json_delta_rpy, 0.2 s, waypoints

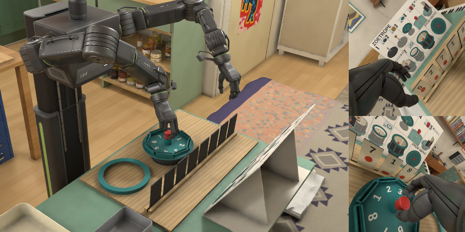R 470 3 111, 0 0 -100, 91 -41 0, 35, tips 12 15 104, 20 62 105, 6 63 105, -8 34 49, -18 34 45. L 557 241 197, 0 0 -100, -97 26 0, 40, tips 13 -13 105, 20 -65 106, 5 -65 106, -9 -34 55, -18 -33 50. Base. Camera 1185 -995 943, -48 70 -53, 81 59 4

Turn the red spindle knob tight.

{"right": {"position": {"x": -1.4, "y": 0.8, "z": 0.4}, "rotation": {"roll": 0.0, "pitch": 0.1, "yaw": 38.8}, "thumb": {"thumb_x": 0.4, "thumb_y": 0.5, "thumb_z": 0.0}, "index": {"index_x": 0.0, "index_y": 0.1, "index_z": 0.0}, "middle": {"middle_x": 0.0, "middle_y": -0.7, "middle_z": 0.1}, "ring": {"ring_x": -0.1, "ring_y": 0.1, "ring_z": 3.2}, "little": {"little_x": 1.0, "little_y": -1.3, "little_z": 2.8}}, "left": {"position": {"x": 0.0, "y": 0.4, "z": -0.3}, "thumb": {"thumb_x": 0.1, "thumb_y": 0.1, "thumb_z": 0.0}, "middle": {"middle_x": 0.0, "middle_y": -0.1, "middle_z": 0.0}, "ring": {"ring_x": 0.0, "ring_y": -0.2, "ring_z": 0.0}, "little": {"little_x": 0.2, "little_y": 0.1, "little_z": 0.0}}, "base": {"forward": -0.1, "left": 0.1, "turn_left": 0.0}}
